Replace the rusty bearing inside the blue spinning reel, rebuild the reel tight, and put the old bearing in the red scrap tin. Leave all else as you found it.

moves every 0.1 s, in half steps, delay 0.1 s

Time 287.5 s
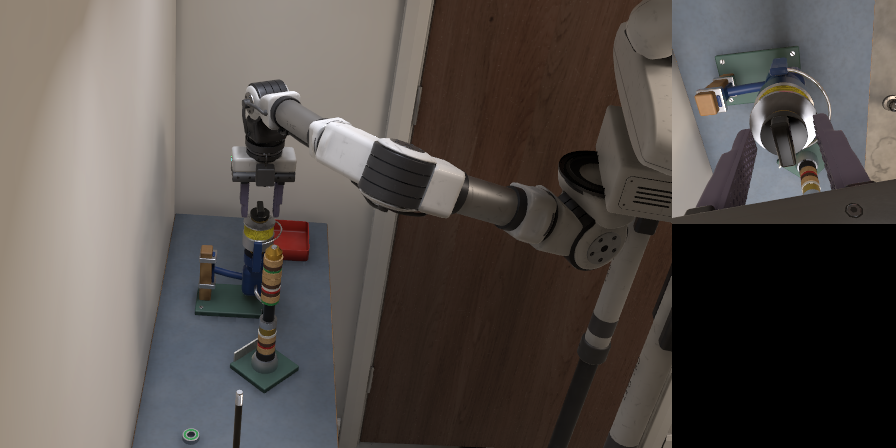C534 R491739610500600500599500511047e540667534

R500500500500604500500
R500500500500604500500
R500500500500606500500
R500500500500606500500
R500500500500604500500
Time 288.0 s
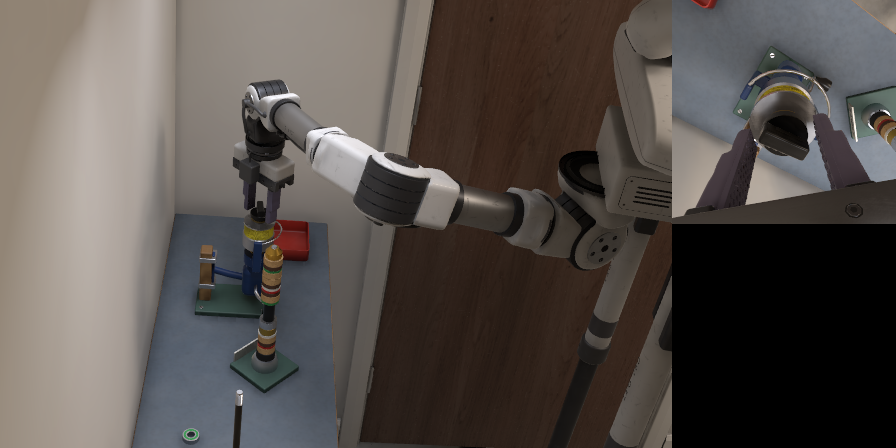C534 R491739610500600500566500425047e538673532

R500500500500604500500
R501500502500606500500
R500502500500606500500
R500500500500606500500
R500500500499606498500
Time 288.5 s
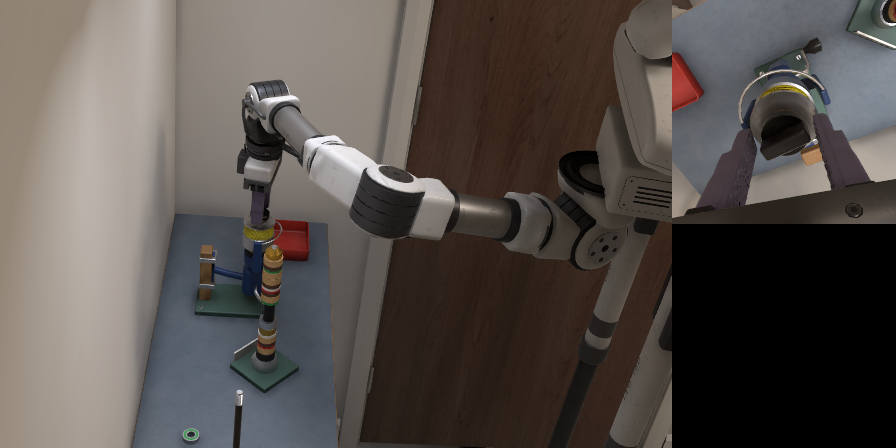C534 R491739610500600500475500403047e537677531

R501500502499604498500
R501500502500604500500
R500500500500606500500
R500500500500606500500
R500500500502606499500
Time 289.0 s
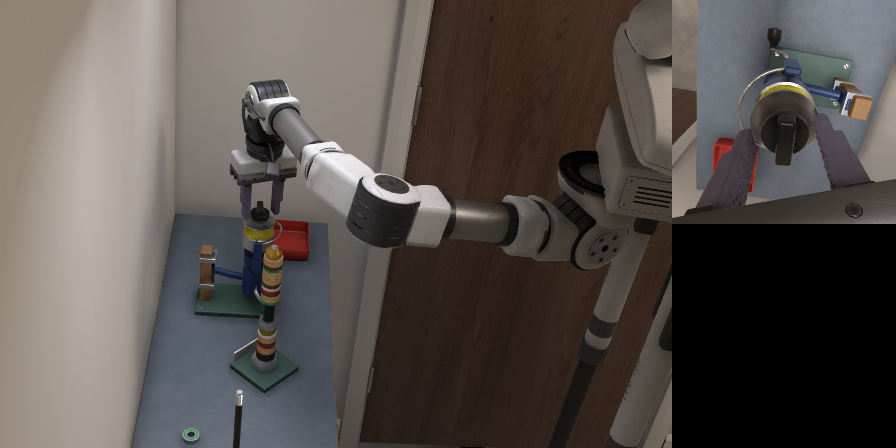C534 R491739610500600500406500467047e536681531

R500502500500604500500
R500502500500604500500e498520496
R500500500499606498500
R500500500499606498500
R500500500500606500500
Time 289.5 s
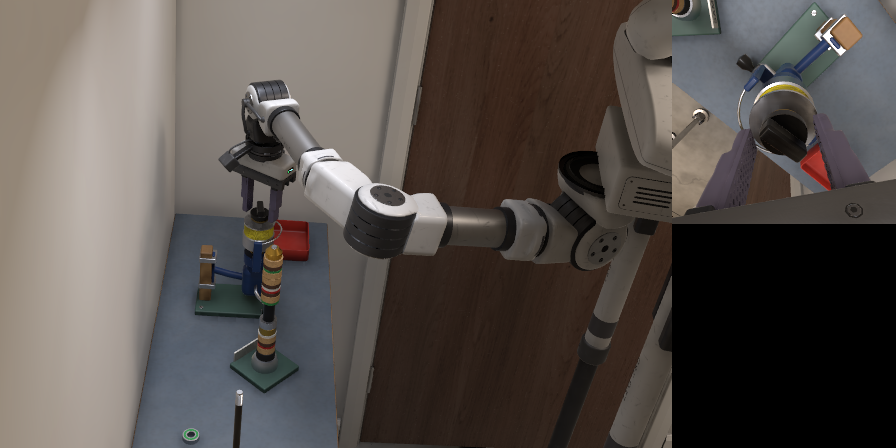C534 R491739610500600500420500560047e536685531

R500500500500604500500
R500500500500604500500
R500500500500606500500
R500500500500606500500
R500500500499606498500
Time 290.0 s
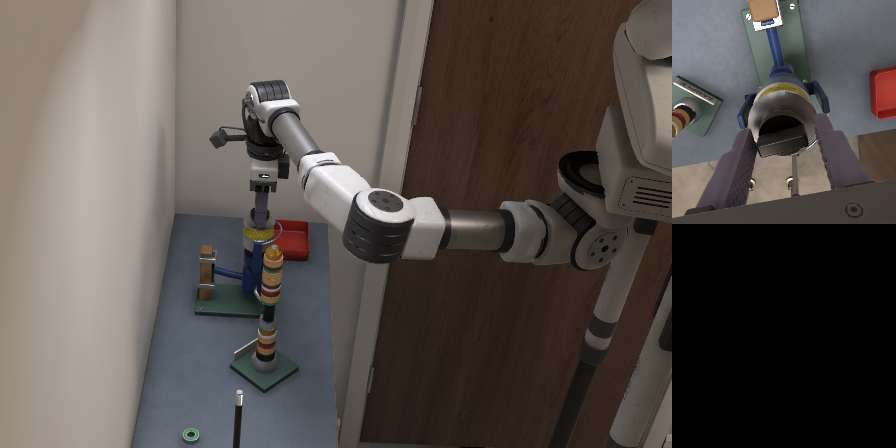C534 R491739610499600500505500600047e535688530

R500500500499598498460
R501500502500564500460
R500500500500528500460
hold
R500500500500502500462
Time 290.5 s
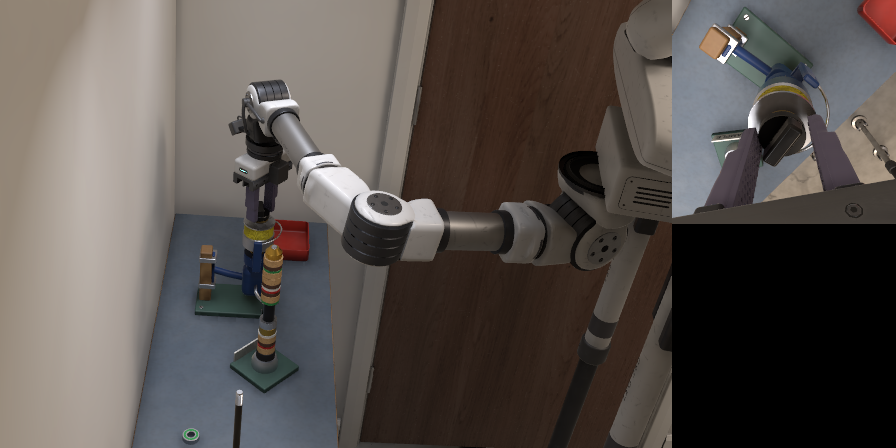C534 R491739610500600500560500580036e535689531

hold
hold
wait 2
R501500502500456500500
R501500502500412500500
R501500502500394500500
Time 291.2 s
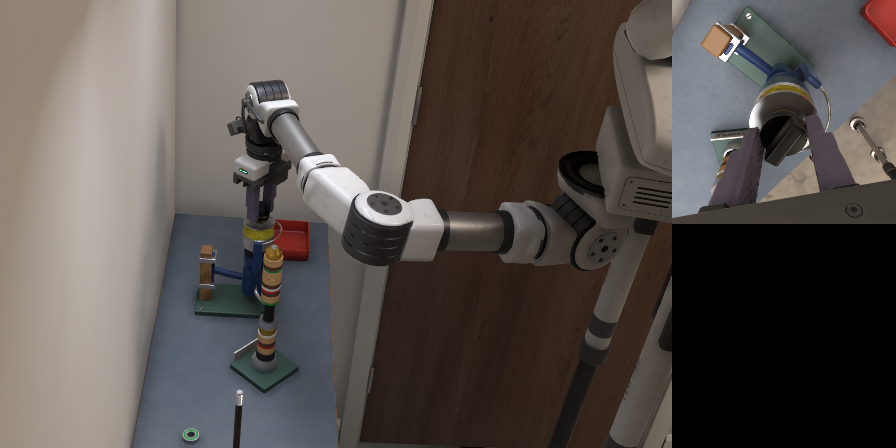C534 R491739610500600500550500586035e535689531

R501500502501394502500
R501500502501394502500
R501500502500392500500
R501500502500394500500e499498503
R501500502500394500500
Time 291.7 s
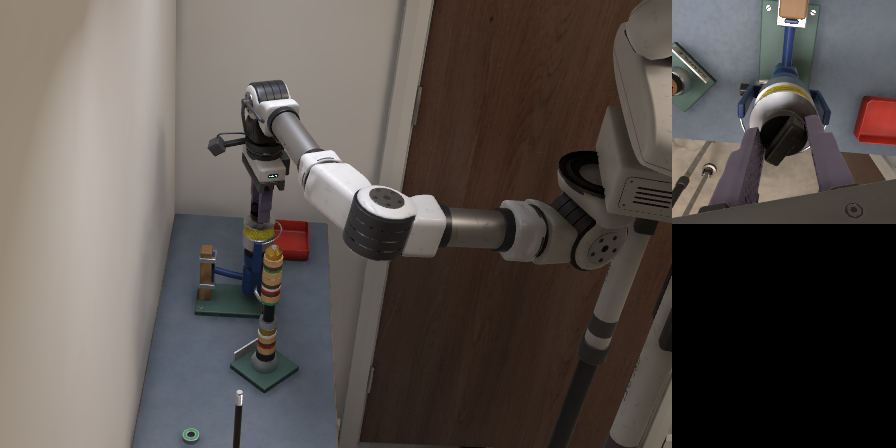C534 R491739610500600500456500590035e536686531

R501500502500394500500
R501500502500394500500
R501500502500394500500
R501500502500394500500
R501500502498394501500
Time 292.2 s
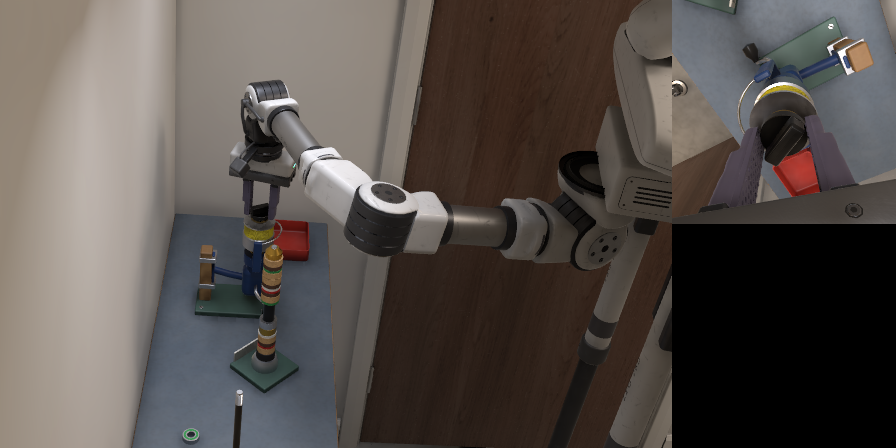C534 R491739610500600500401500513035e536684531

R501500502498394501500
R501500502501394502500
R501500502501394502500
R501500502498394501500
R501500502498394501500
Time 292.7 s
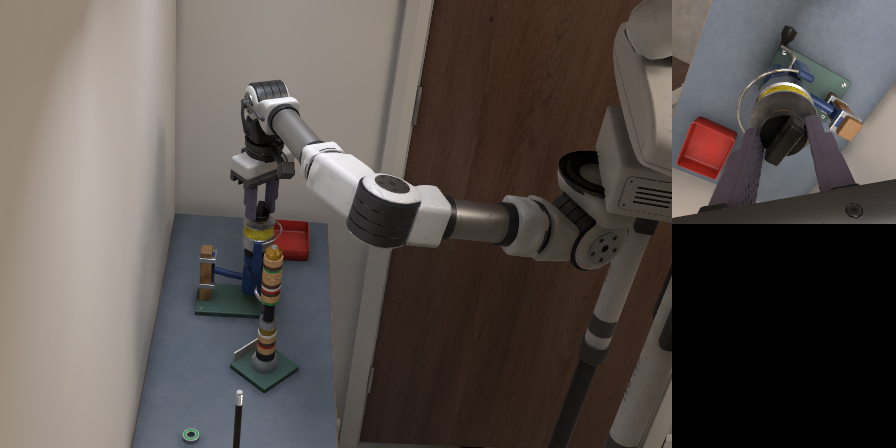C534 R491739610500600500434500425035e537681531

R501500502498394501500
R501500502498394501500
R501500502498394501500
R500500500498394501500
R500498500498394501500
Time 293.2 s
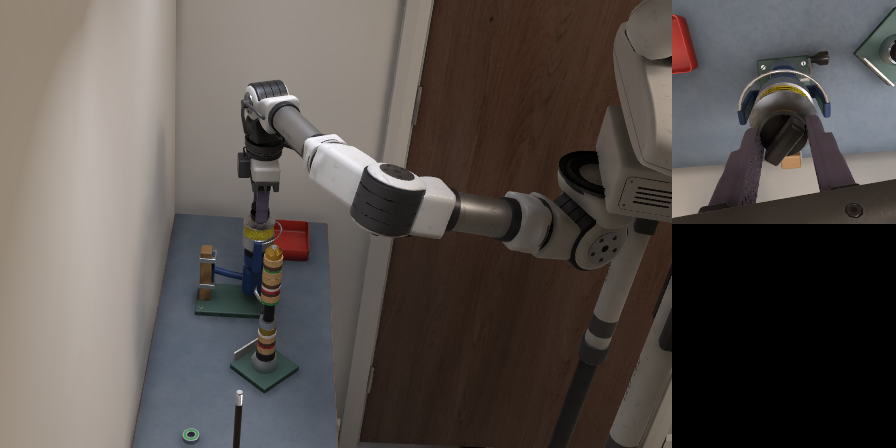C534 R491739610500600501526501403035e537676531

R500498500498394501500
R501498502498394501500
R500498500498394501500
R500498500500394500500
R500498500500402500512e503488505
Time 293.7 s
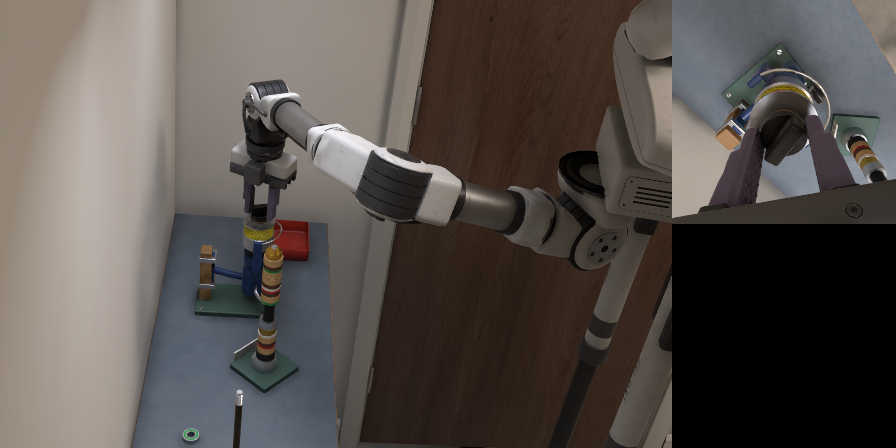C534 R491739610499600500595501468035e539670533

R500498500500438500500
hold
R500498500500496500500
R500500500
hold
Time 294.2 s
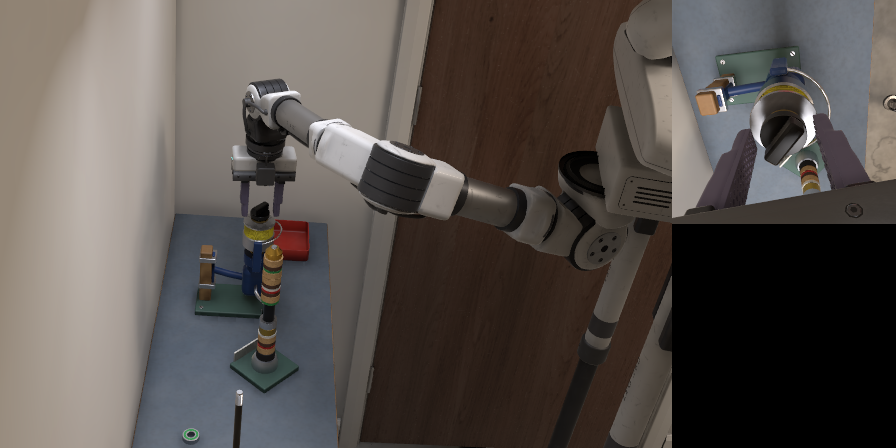C534 R491739610500600500599500515047e539668534

hold
hold
R500500500500544500500
R500500500500588500500
R500502500499604498500
R500500500499604498500
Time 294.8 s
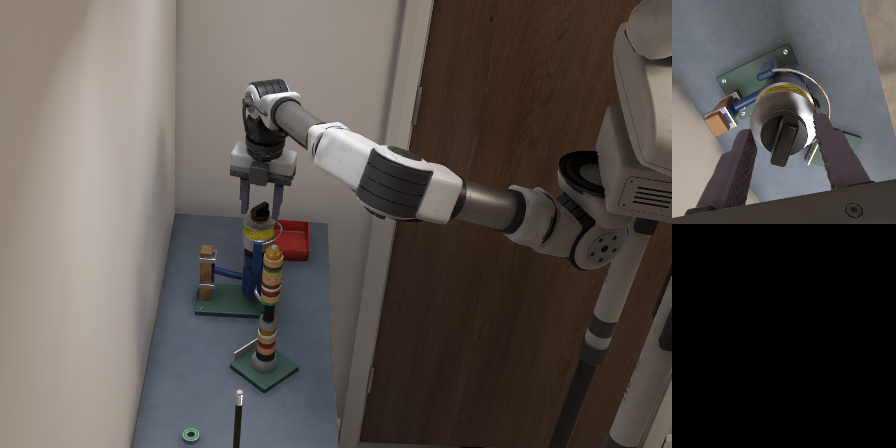C534 R491739610500600500597500474047e539670533

R500500500500606500500
R500500500502606499500
R500500500500604500500
R500500500500604500500
R500502500500606500500
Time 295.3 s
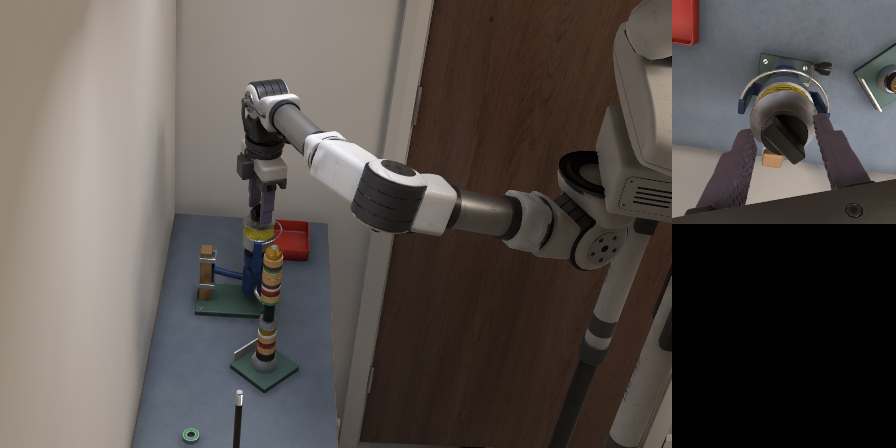C534 R491739610500600500533500406047e538675532

R501500502500606500500
R501500502500606500500
R500500500500606500500
R500500500500604500500
R500500500499604498500
